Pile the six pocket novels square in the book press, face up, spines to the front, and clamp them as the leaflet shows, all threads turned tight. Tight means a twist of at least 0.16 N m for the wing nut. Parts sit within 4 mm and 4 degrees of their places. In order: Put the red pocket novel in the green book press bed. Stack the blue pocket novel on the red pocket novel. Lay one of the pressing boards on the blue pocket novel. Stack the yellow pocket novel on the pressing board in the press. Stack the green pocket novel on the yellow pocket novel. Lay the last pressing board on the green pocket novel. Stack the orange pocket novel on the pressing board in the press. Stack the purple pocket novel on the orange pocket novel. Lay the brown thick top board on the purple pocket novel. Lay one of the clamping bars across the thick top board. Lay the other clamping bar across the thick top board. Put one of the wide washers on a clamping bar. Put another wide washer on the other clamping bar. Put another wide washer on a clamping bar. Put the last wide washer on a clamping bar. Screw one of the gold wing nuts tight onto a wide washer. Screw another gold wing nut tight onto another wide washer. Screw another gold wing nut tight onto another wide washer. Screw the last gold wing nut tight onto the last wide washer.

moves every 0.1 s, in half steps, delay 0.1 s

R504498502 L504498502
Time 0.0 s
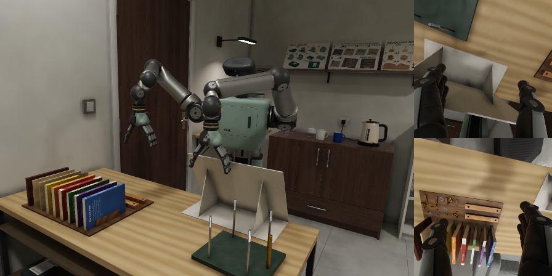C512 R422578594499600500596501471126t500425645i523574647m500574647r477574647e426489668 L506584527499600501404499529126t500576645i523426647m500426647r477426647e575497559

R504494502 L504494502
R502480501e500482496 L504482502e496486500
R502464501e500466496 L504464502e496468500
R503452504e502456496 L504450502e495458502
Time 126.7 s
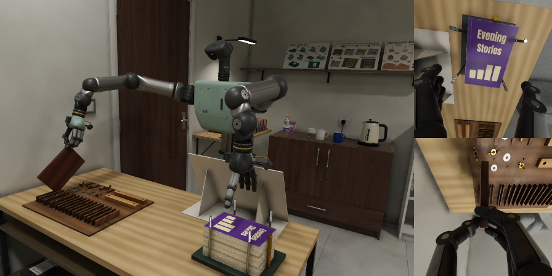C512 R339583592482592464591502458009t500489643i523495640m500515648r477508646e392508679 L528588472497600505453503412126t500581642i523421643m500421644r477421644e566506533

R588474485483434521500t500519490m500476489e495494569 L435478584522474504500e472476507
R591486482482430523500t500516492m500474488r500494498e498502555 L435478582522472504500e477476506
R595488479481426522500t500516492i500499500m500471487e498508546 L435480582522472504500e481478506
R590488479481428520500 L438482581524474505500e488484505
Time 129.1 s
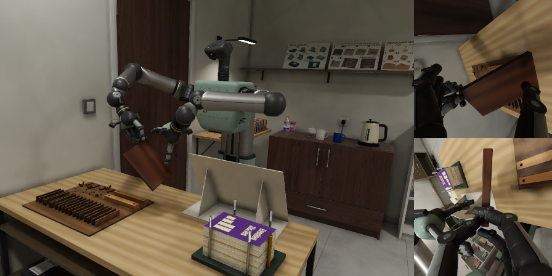C512 R430569568559573465450566556009t500490644i523492640m500517648r477495641e398495671 L453574563451568555531572438126t500581642i523421643m500421643r477421644e566521531

hold
hold
R499496502
L502500501
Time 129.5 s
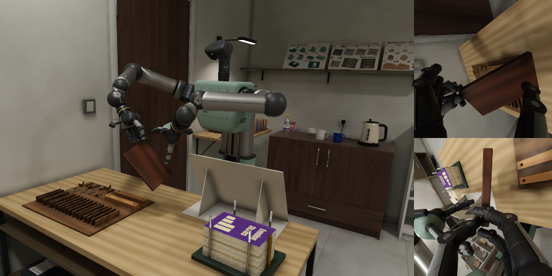C512 R430569568559573465450566556009t500490644i523492640m500517648r477495641e398495671 L454574563451568555531572438126t500581642i523421643m500421643r477421644e566521531

Rm500470486r500499500
hold
R501496503
L503498499499500502500
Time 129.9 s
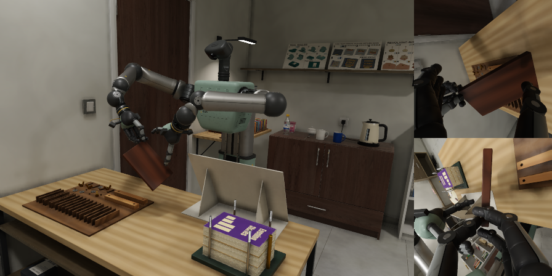C512 R430569568558573465450566556009t500490644i523492640m500517648r477495641e398495671 L454574563451568555531572438126t500581642i523421643m500421643r477421644e566521531

L505498485495510511500
L511498468489520519500
L513500451484530528500
L515504443482536533500
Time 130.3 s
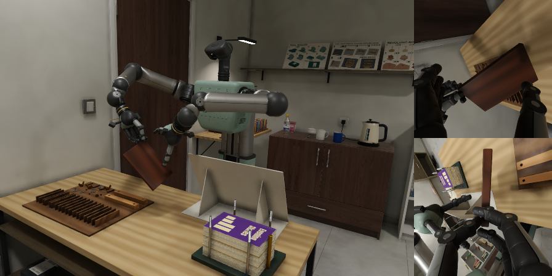C512 R430569568558573465450566556009t500490644i523492640m500517648r477494641e398495671 L455574558450566556517571432126t500581642i523421643m500421643r477421644e568521531

L511508445480536537500
Rt500517492m500469485 L505512453480538537500
L497520461480538537500e468494502
L490526471481536535500e462494499
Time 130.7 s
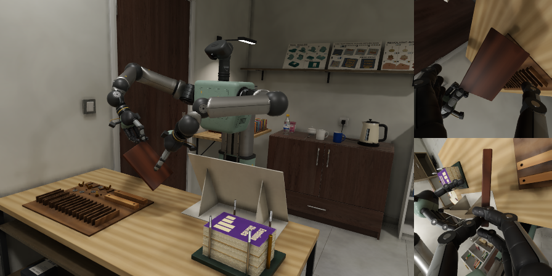C512 R430569568558573465450566556009t500489644i523492640m500516648r477494641e398495671 L456576546449560561478560423126t500581642i523421643m500421643r477421644e568520531

L482536482481536535500
Rt500520490i500499500 L475542497482532531500
L473540518489518519500
L474534534
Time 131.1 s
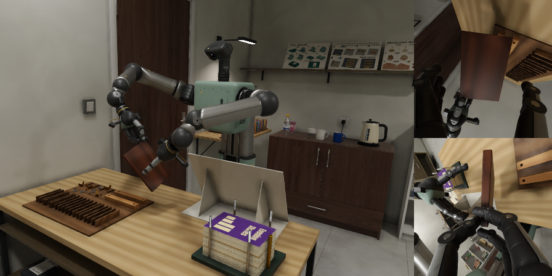C512 R430569568558573465450566556010t500488645i523491640m500516648r477494641e398495671 L452585543451556567446541426126t500581642i523421643m500421643r477421644e559521531

L484518528
L495504511500500500500
hold
hold
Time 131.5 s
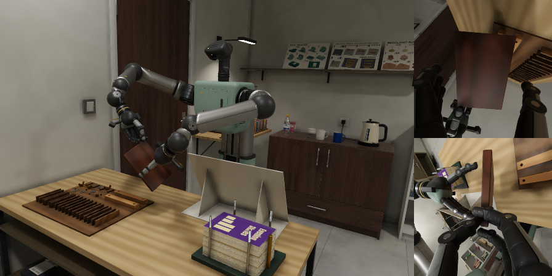C512 R430569568559573465450566556010t500489645i523491640m500516648r477494641e398495671 L448588547451556567445540426126t500581642i523421643m500421643r477421644e556524532

L489516523504496506500
L474534545506492510500t500498501m500501501r500501501
L471538550505494509500i500498499m500501500r500501500
L474526541502496505500t500494503i500501500m500502501r500503501
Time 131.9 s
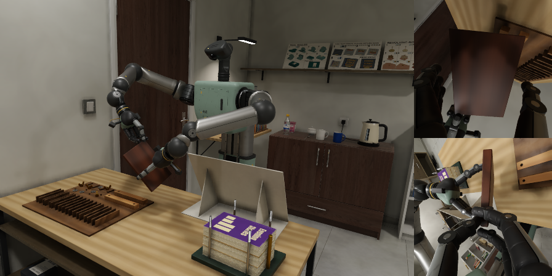C512 R430569568559573465450566556010t500489645i523491640m500516648r477494641e398495671 L445593553446552567446540426126t500580642i523421643m500421644r477421644e556529532

L484514523t500499500i500499500r500501500
L496504509i500498500m500499500r500499500
Lt500495502i500501501m500502501r500502501
Lt500488504i500506502m500506502r500506502
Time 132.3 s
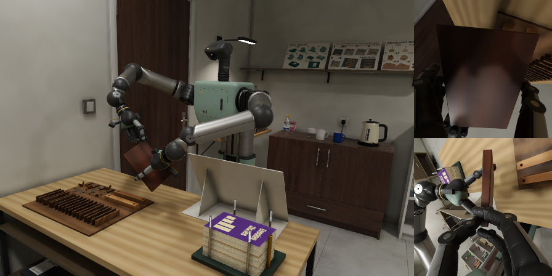C512 R430569568559573465450566556010t500489645i523491640m500516648r477494641e398495671 L441596557445551566446539425126t500578643i523419643m500422644r477422644e555533532

Lt500502500i500503502m500501501r500501501
Lt500501501i500504503m500503502r500502502
Lt500506498i500506502m500503501r500502501
Li500510502m500499500r500499500
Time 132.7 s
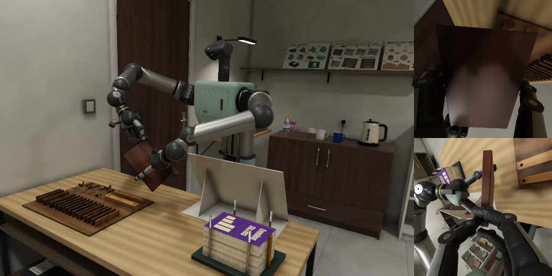C512 R430569568559573465450566556010t500488645i523491640m500516648r477494641e398495671 L442596557445550566446539425126t500577645i523423645m500424646r477424646e555533532

Li500506501m500497499r500498499
Lt500496502i500501501m500502501r500502501
Lt500483506i500504502m500511503r500509503
Lt500471508i500511504m500518505r500516505
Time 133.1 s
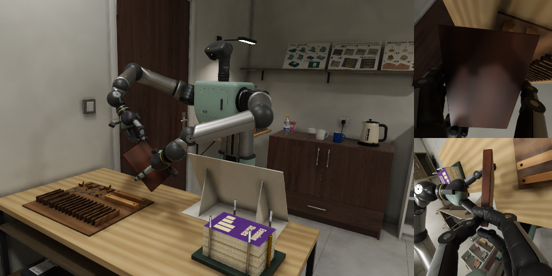C512 R430569568559573465450566556010t500488645i523491640m500516648r477494641e398495671 L442596557445550566446539425126t500578644i523429647m500425646r477425646e555533532

Lt500465508i500518505m500518505r500518505
Lt500468507i500519505
Rt500520491m500469485r500499500 Lm500517504
Li500518504
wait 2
Rt500516493m500480492
Rt500505498m500491497
Rt500499500m500499500r500501500
Ri500501500m500500499
Rt500499499i500502500m500500499r500502500
Rt500499499m500500499r500502500
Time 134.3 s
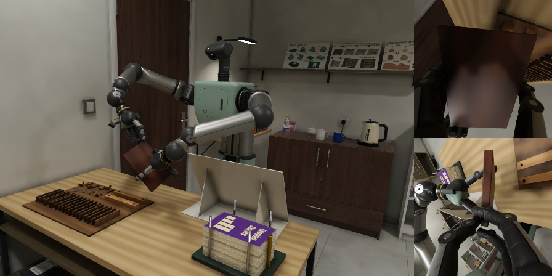C512 R430569568559573465450567556014t500487646i523491640m500518648r477494641e398495671 L442596557445550566446539425126t500573646i523430647m500430647r477429647e555533532

Rt500497500i500504501m500502500r500504501
Rt500493500i500512503m500505500r500512503
Rt500493500i500521505m500507499r500518504
Rt500495500i500519505m500504499r500517504
Rt500498499i500516504m500500499r500513503
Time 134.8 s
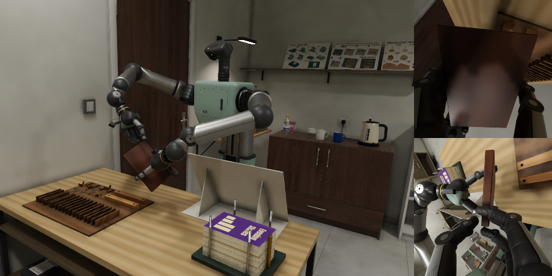C512 R430568568559573465450567555022t500482645i523501642m500522648r477504643e398495672 L442596557445550566446539425126t500573646i523430647m500430647r477429647e555533532

Ri500515504
R500498504t500499500i500517505m500498500r500506502 L502496501
R486480515502500501500t500497500i500520504m500501500r500506501 L511504496
R470462525505502498500i500519504m500501500 L522512486498500499500
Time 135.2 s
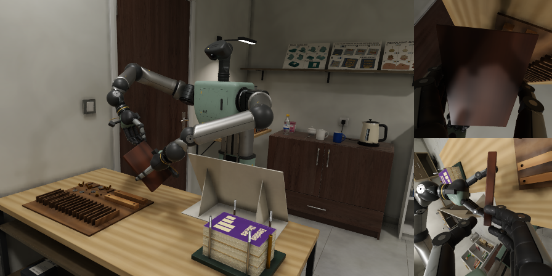C512 R430568568559573465450567555026t500480645i523513644m500523647r477517646e398495672 L442597557445551566446539425126t500573646i523430647m500430647r477429647e555533532

R465460539513514491500t500495500i500509501m500504500r500506500 L546506465490502493500
R471476550524528483500t500498500i500498500m500501500r500502500 L566490443483504489500
R476486553528534478500t500495500i500497499m500504500r500505500 L575482432480504486500
R481492548531534477500t500497500i500496499m500502500r500502500 L576482430479504483500
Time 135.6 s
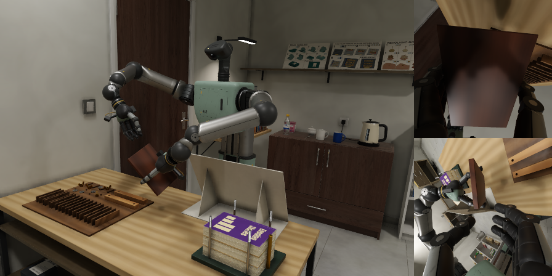C512 R423561575560572466461564567032t500476645i523529648m500526647r477522647e396493680 L451598549448557563446536424126t500573646i523430647m500430647r477429647e559529531

R483496548531534477500t500494500i500502499m500505500r500506500 L574482430478504485500e513438500
R483498548531536477500t500498500i500500499m500501500r500502500 L574482430478504485500
R483496549531536477500t500496500i500504500m500504500r500504500 L576482430478504485500
R484496550531534477500t500498500i500502500m500501500r500501500 L576482430478504485500
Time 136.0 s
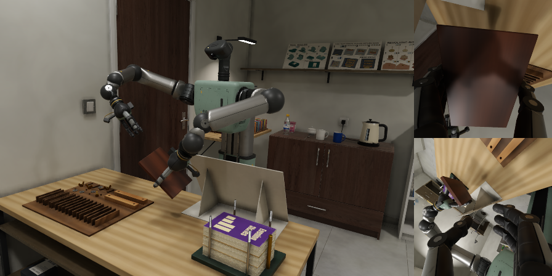C512 R419560586563569465493550586039t500472645i523527647m500529647r477527647e394497689 L466595533456572554448529420126t500573646i523430647m500430647r477429647e564516532

R484494550531534477500t500495500i500505500m500505500r500505500 L576484430478504485500
R484494550531534477500t500498500i500501500m500502500r500502500 L577484429479504483500t500470506i500518504
R483496549531534477500t500495500i500504500m500505500r500505500 L577486429479504483500e491476505
R483496548531536477500t500498500i500501500m500502500r500501500 L574488430478504485500e492488503
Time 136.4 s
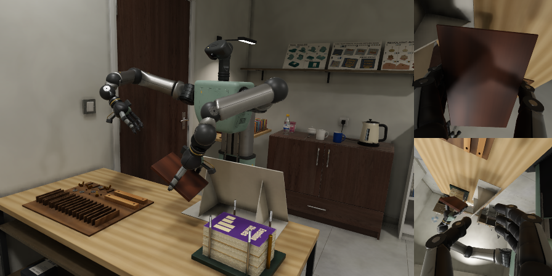C512 R415560596566566463524528593046t500469645i523530646m500532647r477530647e392501700 L483593517466584543448522417126t500573646i523430647m500430647r477429647e567507533

R485496548531536477500t500495500i500505500m500505500r500504500 L576490430478504485500e493496501
R484496550531534477500t500498500i500502500m500501500r500501500 L576490430479504483500
R483494549531534477500t500495500i500505500m500504500r500505500 L577490433479504483500
R485494548531534477500t500498500i500502500m500501500r500502500 L575492432478504485500
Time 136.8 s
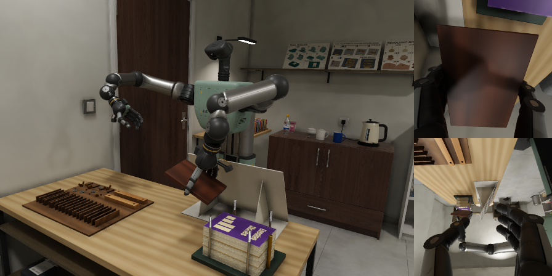C512 R411559607567563460551500586052t500466645i523533646m500536647r477533647e392506711 L499591501476592530448514416126t500573645i523430647m500430647r477429647e567505534

R484494550531534477500t500495500i500505500m500505500r500505500 L577492429478504485500
R484496550530534479500t500498500i500502500m500502500r500502500 L575494432478504485500
R483496548530536479500t500495500i500505500m500505500r500505500 L575492432477504484500
R483494548531536477500t500498500i500501500m500502500r500502500 L575494432477502482500
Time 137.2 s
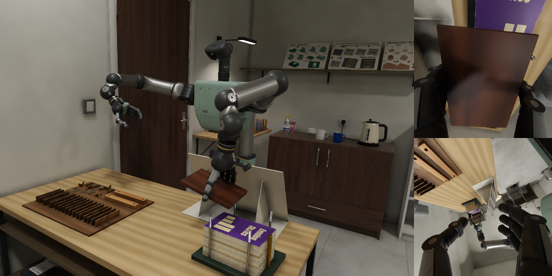C512 R408558617567561457569471566059t500462645i523536646m500539647r477536647e394510721 L515590485487598516447506416126t500573645i523430647m500430647r477429647e567501534

R484494550531534477500t500495500i500504500m500505500r500505500e512508535 L574500431478502485500e489512495
R484496550529534476500t500498500i500502500m500502500r500502500 L569514436480504486500e495526493
R483496548531534477500t500495500i500505500m500505500r500505500 L550550457486504491500e493544488
R483496548531534477500t500498500i500502500m500502500r500501500 L527580477492502494500e491558487
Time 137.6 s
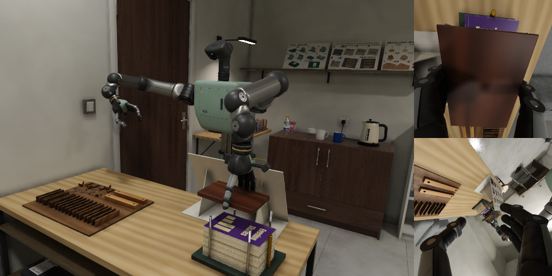C512 R404557627565559452576447537066t500459645i523539646m500542647r477540647e397513730 L530591470498600501445499417126t500573645i523430647m500430647r477429647e567503534

R483494548531534477500t500495500i500505500m500505500r500504500 L509584491e490562488
R485494548530534479500t500498500i500502500m500502500r500502500 L503568499e493552492
R488496543527530482500t500495500i500505500m500505500r500505500 L502536501
R491496536521524484500t500493500i500507500m500507500r500507500 L503508504
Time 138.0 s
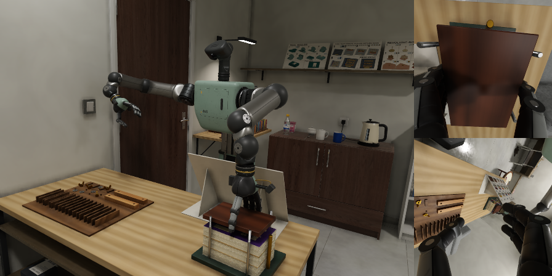C512 R400557637562559449570429503073t500456645i523543647m500546647r477543647e400517738 L533608466501600497444498417126t500573645i523430647m500430647r477429647e567515532

R494496522512514490500t500490500i500510500m500510500r500510500
Rt500488500i500511500m500511500r500511500
Rt500487500i500512500m500512500r500512500
Rt500485500i500512500m500512500r500512500
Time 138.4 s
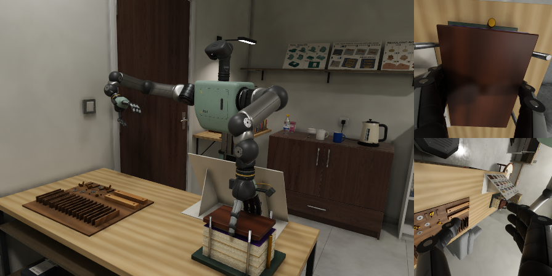C512 R398556642561560447564424488090t500447645i523552647m500555647r477552647e402519740 L534610466500600497444498417126t500573645i523430647m500430647r477429647e567516532

Ri500512500m500512499r500512500 L501498503
Rt500487500i500512500m500511500r500511500 Li500519504m500517504
Ri500510499m500508499r500508500
R505498504t500494501i500507500r500507500 L502496505
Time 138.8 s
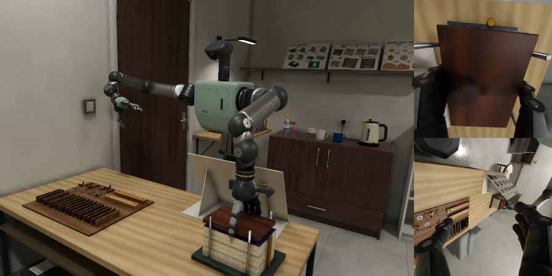C512 R398556642561560448564424488119t500433645i523567647m500570647r477567647e402519740 L533610466500600497444498417126t500573645i523430647m500430647r477429647e567516532

Rt500495500m500501500
hold
R502498501
hold
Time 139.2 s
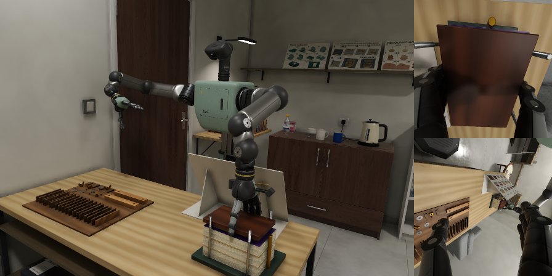C512 R399556642561560448564424488126t500425645i523574647m500574647r477574647e402519740 L533610466500600497444498417126t500573645i523430647m500430647r477429647e567516532

L503498499
L508502493501498503500
L509504491503498504500
hold
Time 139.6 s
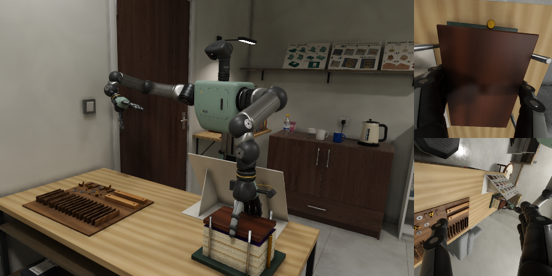C512 R399556642561560448564424488126t500424645i523574647m500574647r477574647e402519740 L534611465499600498445498416126t500573645i523430647m500430647r477429647e567516532

L502500501
L502506501
L503510499t500486505i500509503m500509503r500508503
L503506499500500500500t500500501i500500501m500500501r500500501
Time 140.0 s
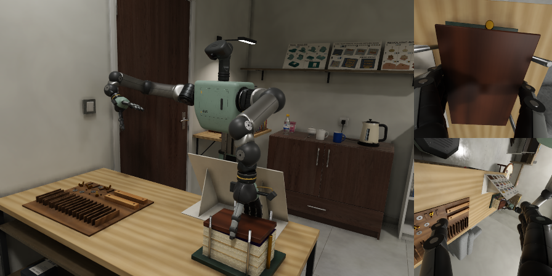C512 R399556642561560447564424488126t500424645i523574647m500574647r477574647e402519740 L534612464499600498445498417126t500573645i523430647m500430647r477429647e565518531

Lt500501500i500499500m500499500r500499500
hold
Lt500499500i500500501m500500501r500501500
L502498501t500499500i500500501m500500501r500500499
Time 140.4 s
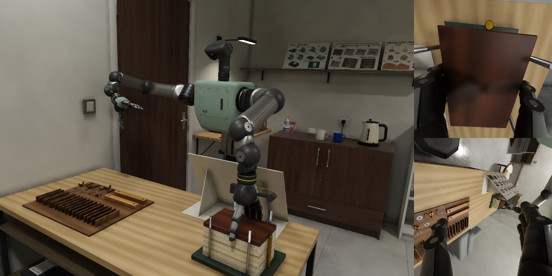C512 R399556642561560448564424488126t500424645i523574647m500574647r477574647e402519740 L534613464499600498445498417126t500576645i523428647m500427647r477426647e564518531

Lt500503498i500497499m500497499r500498498
Lr500497498
Li500498499
Lt500501500i500499500r500499500
Li500498499m500499499
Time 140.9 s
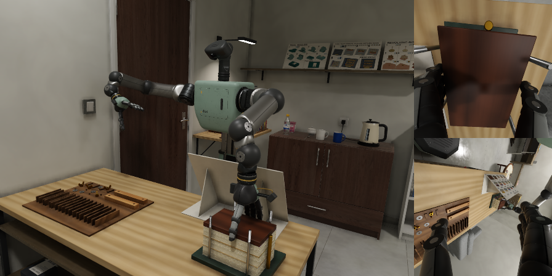C512 R399556642561560448564424488126t500424645i523574647m500574647r477574647e402519740 L534613464499600498445498416126t500578643i523425646m500424646r477424645e564518531

Lm500499499
Lr500499500
Li500499499
L501474503t500502499i500497499m500497499r500498499
L501432503t500502498i500497498r500498498
L503400504
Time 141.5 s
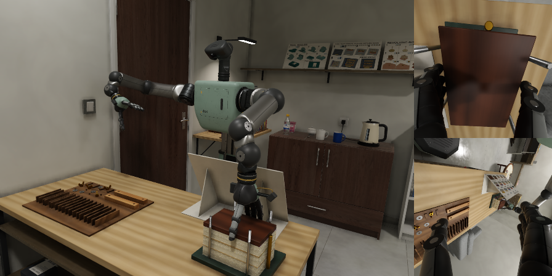C512 R399556642561560448564424488126t500424645i523574647m500574647r477574647e402519740 L534611464499600498445498417126t500579643i523423645m500423645r477422645e564517531

L503392504t500502499i500499499m500499499
L503416504r500499500
L501460503
hold
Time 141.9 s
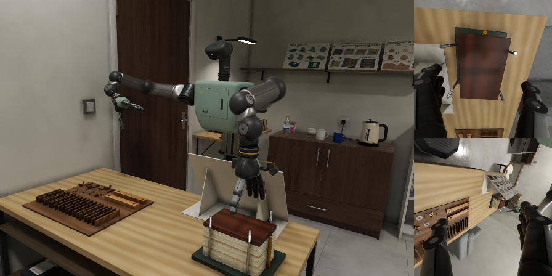C512 R399556642561560447564424488126t500424645i523574647m500574647r477574647e402519740 L534590464499600498445498417126t500581642i523421643m500421644r477421643e565507533

hold
hold
hold
hold
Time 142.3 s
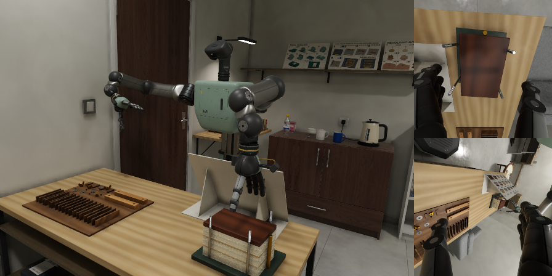C512 R399556642561560448564424488126t500424645i523574647m500574647r477574647e402519740 L534590464499600498445498417126t500582642i523421643m500421644r477420644e564507533

L503498504
hold
L504500502
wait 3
Lt500499500i500501500m500501500r500501500
Lt500497501i500502501m500502501r500503501
Lt500495502i500504502m500504502r500504502
Lt500495503i500504503m500504503r500504503
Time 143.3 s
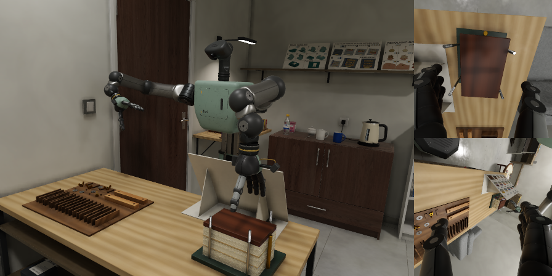C512 R399556642561560448564424488126t500424645i523574647m500574647r477574647e402519740 L534590464499600498445498417126t500580642i523421644m500422644r477422644e564507533

hold
hold
Li500502501
Lm500501500r500501500
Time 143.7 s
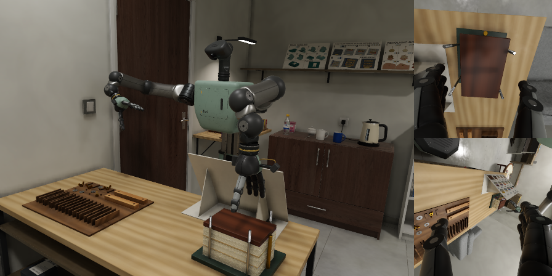C512 R399556642561560448564424488126t500424645i523574647m500574647r477574647e402519740 L534590464499600498445498417126t500576645i523425646m500425646r477425647e564507533

R505502503 Lt500498500i500503500m500503500r500502500
R521518508499502502500 Lt500497501i500502501m500502501
R540540513496506505500 Lt500489504i500505502m500505502r500505502
R556558518495510506500 Lt500498500i500502500m500502500r500502500
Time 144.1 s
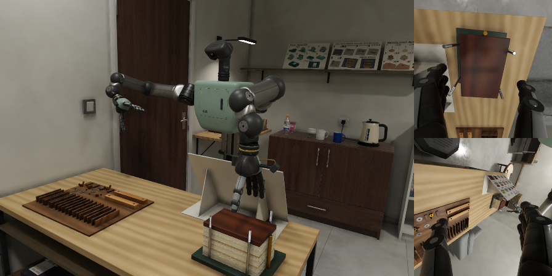C512 R401559643560560447565425487126t500424645i523574647m500574647r477574647e403521742 L534590464499600498445498417126t500574646i523428647m500427647r477427647e564507533

R564566520493512505500 Lt500497499i500504499m500503499r500504499
R566570519493512505500 Lm500502499r500502499
R566574519493512505500e559558553 Lt500498498i500503499m500503499r500503499
R566574519493512505500 Lt500498499i500504500m500504500r500504500
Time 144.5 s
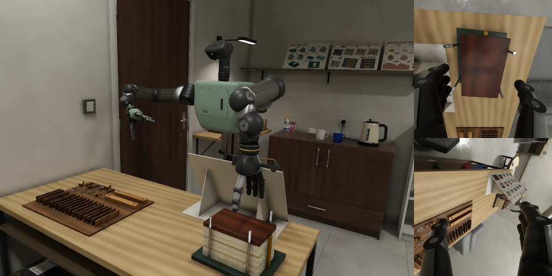C512 R415574646552560439567427485126t500424645i523574647m500574647r477574647e414533755 L535589464499600498445498417120t500569646i523432647m500431647r477432647e564507533

R569574518491512505500 Lt500496500i500505500m500506500r500506500
R568572520493512505500 Lt500497500i500505500
R566572519493512505500e571538537 Lt500496500i500505500m500505500r500505500
R567572517493510505500e573536533 Lt500493500i500505500m500504500r500504500
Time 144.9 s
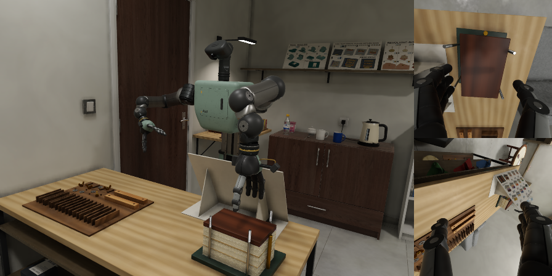C512 R429591649544558431568429483126t500424645i523574647m500574647r477574647e429543766 L534590464499600498445498417111t500566645i523438647m500438647r477438647e564507533

R565570516493510505500e572526531 Lt500491500i500505500m500505500r500505500
R557562516494510504500e567518526 Lt500491500i500505500m500504500
R544548515496508505500e554514517 Li500505500m500504500r500504500
R527526509 Lt500500499i500505500m500504500r500504500
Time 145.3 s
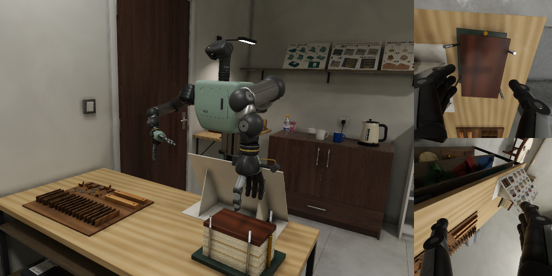C512 R442605652536556425569430481126t500424645i523574647m500574647r477574647e445550773 L535590464499600498445498417097t500557645i523443647m500442647r477443647e564507533

R509510504499502502500 Lt500500499m500504500r500504500
Lt500499500m500504500r500504500
Lt500497500
Lt500494501i500504500m500503500r500503500
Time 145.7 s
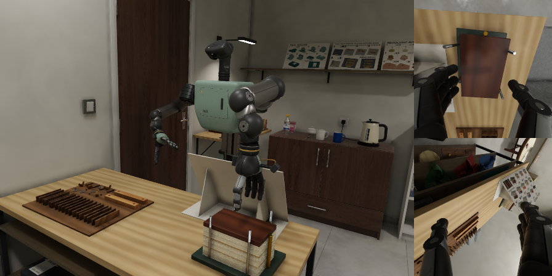C512 R444608653535556425570431481126t500424645i523574647m500574647r477574647e450551774 L534590464499600498445498417092t500556645i523447647m500447647r477447647e564507533

Lt500499500i500501500m500501500r500501500
L501496503t500498500i500502500m500501500r500501500
R502498501 Lt500501500i500498500m500499500r500499500
hold
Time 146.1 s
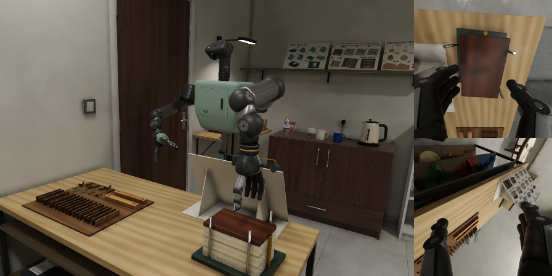C512 R444608653535556425570431481126t500424645i523574647m500574647r477574647e450551774 L534589464499600498445498417088t500554645i523449647m500448647r477448647e564507533

hold
R501498503
R501488503e496490498 L501488503e494492499
R501472503e496474498 L501470503e494474499
R501458503e495460497 L501456503e494460499
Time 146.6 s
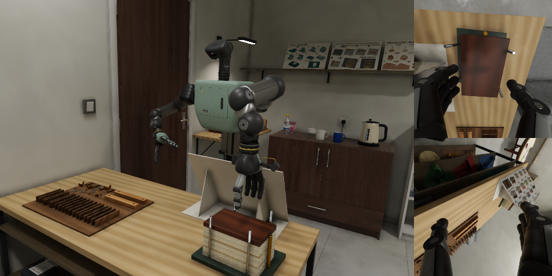C512 R444606653535556425570431481126t500424645i523574647m500574647r477574647e450550774 L534588464499600498445498417089t500554645i523448647m500448647r477448647e564506533

R501452503e496456498 L501452503e494458499
R502454501e495456497 L501454503e494458499
R502468501e495464497 L501468503e496466500
R502484501 L501484503
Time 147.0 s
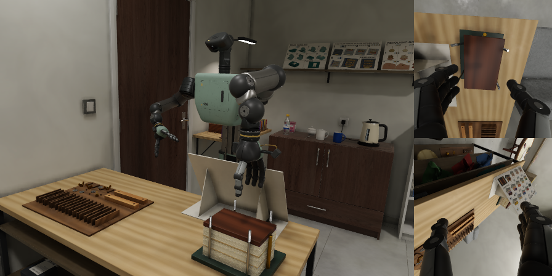C512 R444596653535556425570431481126t500424645i523574647m500574647r477574647e450540774 L534578464499600498445498417089t500554645i523448647m500448647r477448647e563497533

hold
hold
R501498503
hold
B500500499
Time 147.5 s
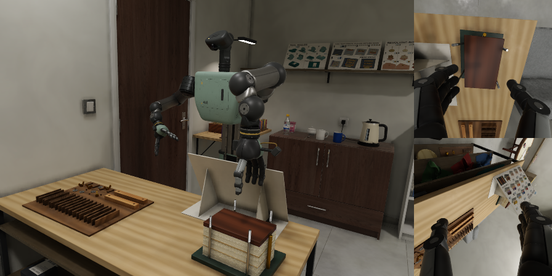C512 R444595653535556425570431481126t500424645i523574647m500574647r477574647e450538774 L534577464499600498445498417089t500554645i523448647m500448647r477448647e564494533

B501496491
B503490475
B505484458
B506479446
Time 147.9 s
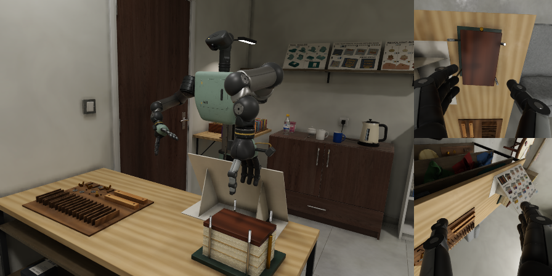C512 R443595656532556424569431478126t500424645i523574647m500574647r477574647e451538778 L527578464499600498442498418089t500554645i523448647m500448647r477448647e557494533

B506476440
B506477443
R505498503500500500500 B505481452
R507496499 B503488468
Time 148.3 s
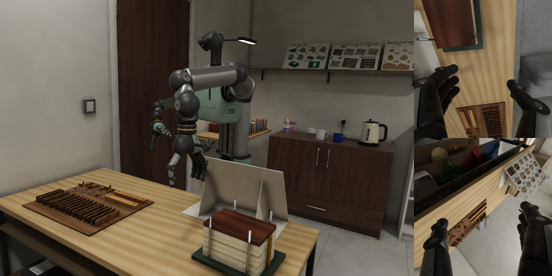C512 R431596677519556419564431467126t500424645i523574647m500574647r477574647e462538794 L481577474499600498429498430089t500554645i523448647m500448647r477448647e525494535

B501495486
hold
hold
hold
